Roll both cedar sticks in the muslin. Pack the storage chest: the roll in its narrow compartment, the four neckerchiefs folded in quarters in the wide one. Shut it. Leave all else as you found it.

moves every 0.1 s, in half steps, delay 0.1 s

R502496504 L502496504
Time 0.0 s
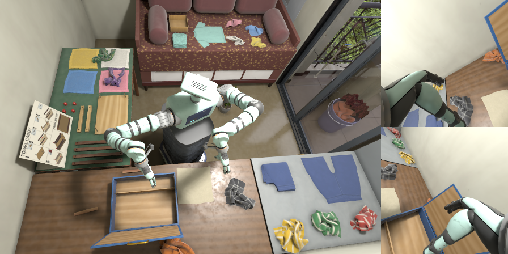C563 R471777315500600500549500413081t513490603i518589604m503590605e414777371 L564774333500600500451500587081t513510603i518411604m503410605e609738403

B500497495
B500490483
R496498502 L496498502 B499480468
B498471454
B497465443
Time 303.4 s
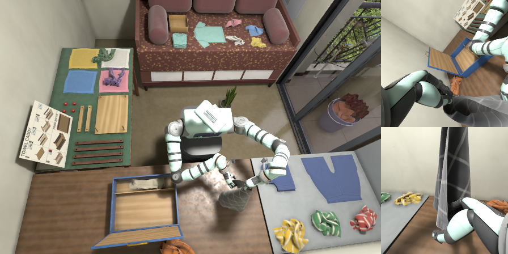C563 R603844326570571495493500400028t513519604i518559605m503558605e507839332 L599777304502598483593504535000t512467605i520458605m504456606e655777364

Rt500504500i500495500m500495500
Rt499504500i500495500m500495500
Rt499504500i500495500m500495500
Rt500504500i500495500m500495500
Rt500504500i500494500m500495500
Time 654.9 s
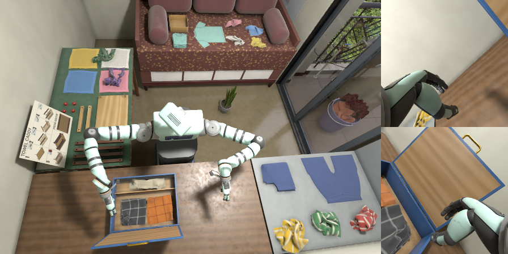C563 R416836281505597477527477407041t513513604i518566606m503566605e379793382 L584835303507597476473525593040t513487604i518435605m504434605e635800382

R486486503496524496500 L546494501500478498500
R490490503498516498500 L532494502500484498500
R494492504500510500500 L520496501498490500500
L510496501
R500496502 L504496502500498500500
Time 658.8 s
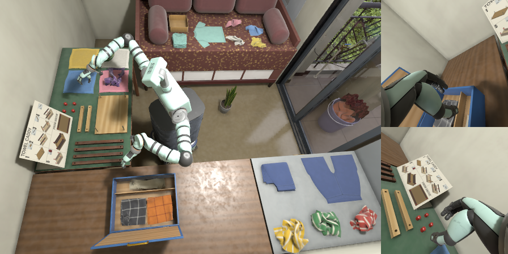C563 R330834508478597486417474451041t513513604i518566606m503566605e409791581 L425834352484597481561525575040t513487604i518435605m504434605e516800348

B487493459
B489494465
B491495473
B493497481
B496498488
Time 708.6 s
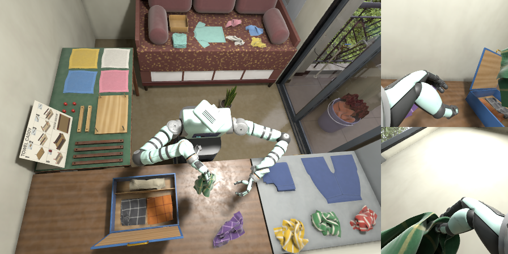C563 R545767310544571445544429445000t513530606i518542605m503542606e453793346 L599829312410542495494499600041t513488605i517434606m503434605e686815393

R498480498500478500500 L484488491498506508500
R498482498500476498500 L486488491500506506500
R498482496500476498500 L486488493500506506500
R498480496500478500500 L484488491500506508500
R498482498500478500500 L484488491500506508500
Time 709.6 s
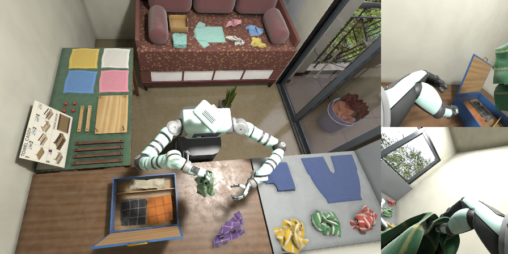C563 R544759308563571468563429467000t513530606i518542605m503542606e455800342 L591823306405530506506500600041t513488605i517434606m503434605e682825383

R498482500500476500500 L482484493502506508500
R496482498500478500500 L482484493500506508500
R498484498500478500500 L482484493500504508500
R498482500500478500500 L482482491501504510500
R498482500498478500500 L482482491501506510500
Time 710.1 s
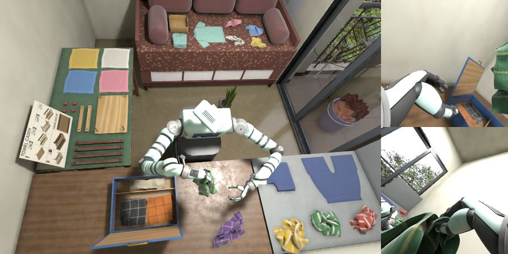C563 R544754308569571484569430484000t513530606i518542605m503542606e463800337 L586819304403521512512499599041t513488605i517434606m503434605e677830376

R498482500500476500500 L480484493500506508500
R498482500500476500500 L480484493500506508500
R498482500500478498500 L482484493502506508500
R498482498500478500500 L482484493502506508500
R498482500500478500500 L482484493502504508500
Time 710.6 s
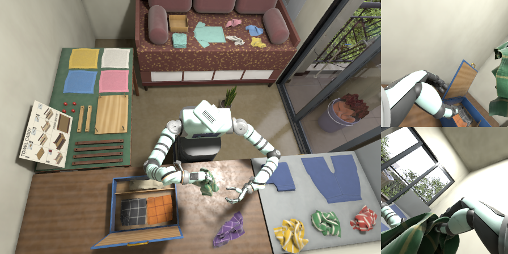C563 R544750307571571498571429498000t513530606i518542605m503542606e470798335 L581815301403514518518499598041t513488605i517434606m503434605e673833371

R500486500500482500500 L484486495500504508500
R500488502500486500500e534494492 L488490495500504506500
R498490502500490500500e532498492 L492492498
R500494502500494500500e520498495 L494492500500500502500
R500494504e512496497
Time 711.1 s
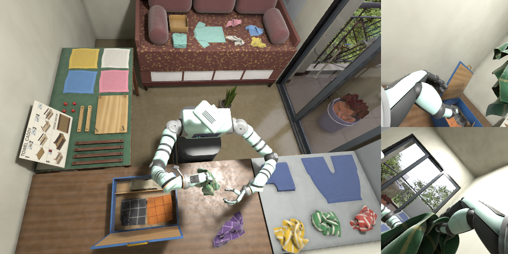C563 R544748307570571509570429509000t513530606i518542605m503542606e479794333 L578813299403509521521500598041t513488605i517434606m503434605e669836367

hold
hold
hold
hold
hold
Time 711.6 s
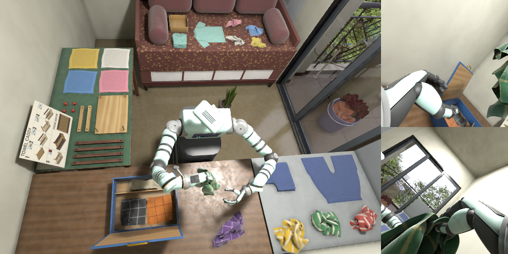C563 R543747307570571509570429509000t513530606i518542605m503542606e479794333 L578812299403509521521500598041t513488605i517434606m503434605e669836367

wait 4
L490496507500502502500
L479494513502506504500
L467494518502508508500
L459494522501508510500
L457494524503508510500e481510485
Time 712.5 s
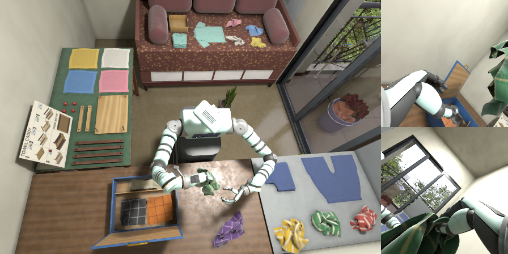C563 R543747307570571509570429509000t513530606i518542605m503542606e479794333 L573812302403504526526500597041t513488605i517434606m503434605e666838365

L455494524504510508500e479508483
L455494524504510508500
L457494524503508510500
R500498502 L455494522502506508500
L455494522500504506500
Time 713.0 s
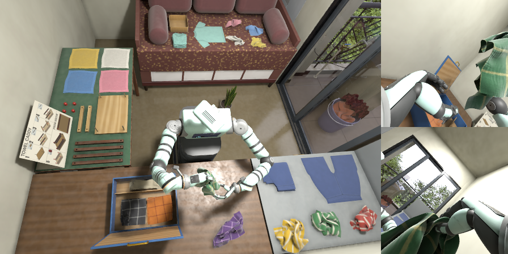C563 R543747307570571509570429509000t513530606i518542605m503542606e479794333 L560811308406495533533500594041t513488605i517434606m503434605e660840360

L455494522
L455494522
L455494522
L455492520
L461494516
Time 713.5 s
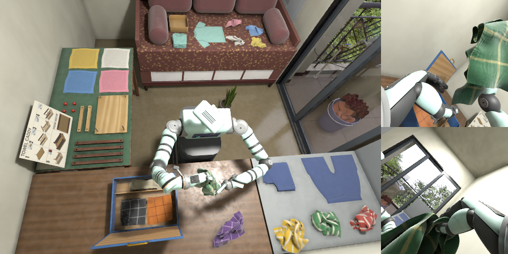C563 R543747307570571509570429509000t513530606i518542605m503542606e479794333 L548810313407493535535501594041t513488605i517434606m503434605e657833355

L471494514
L481494511
L487496509
hold
hold
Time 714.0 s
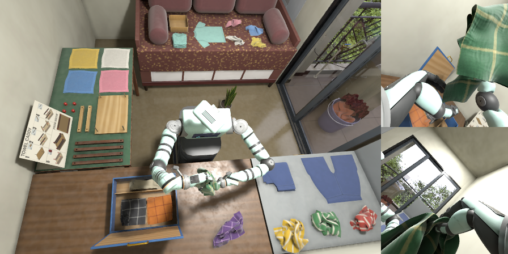C563 R543748307570571509570429509000t513530606i518542605m503542606e479794333 L542809315407493535535500594041t513488605i517434606m503434605e656825353

L498496504
hold
hold
Lt500499500i500501500
Lt500494500i500505500m500505500
Li500505500
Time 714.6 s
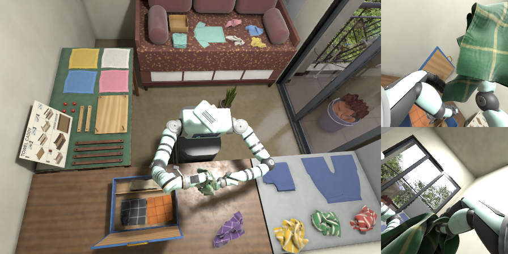C563 R543748307570571509570429509000t513530606i518542605m503542606e479794333 L542809315406493535535500594040t513487605i517435606m503434605e656824353

Lt500495500i500505500m500505500
Lt500495500i500506500m500505500
Lt500496500i500506500m500505500
Lt500496500i500506500m500505500
Lt500495500i500506500m500505500
